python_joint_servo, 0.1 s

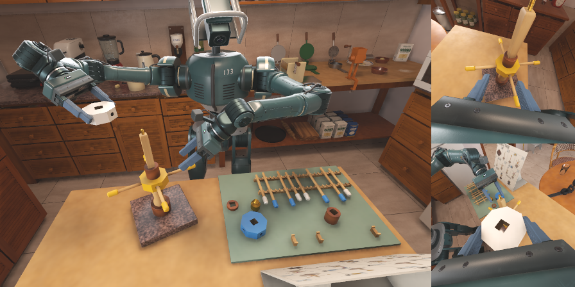R joints 111 52 -87 66 -42 88 -56, 539 -254 395, 14 75 -64, 98 -18 0, 80. L joints 94 29 -86 85 -67 50 -26, 549 -31 253, 18 -74 -65, -97 -23 0, 58. Torso joints 436. Base. Camera 1044 138 655, -82 -12 -56, -13 99 -3
right.servo_j([1.945, 0.915, -1.519, 1.153, -0.729, 1.529, -0.981])
right.gripper.move(0.080)
left.servo_j([1.648, 0.501, -1.505, 1.482, -1.169, 0.870, -0.460])
left.gripper.move(0.058)
torso.move(0.436)
base.move(0.000, 0.000, 0.000)

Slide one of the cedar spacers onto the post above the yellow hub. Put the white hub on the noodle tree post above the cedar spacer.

right.servo_j([1.936, 0.924, -1.519, 1.169, -0.731, 1.520, -0.983])
right.gripper.move(0.070)
left.servo_j([1.640, 0.533, -1.495, 1.492, -1.156, 0.887, -0.485])
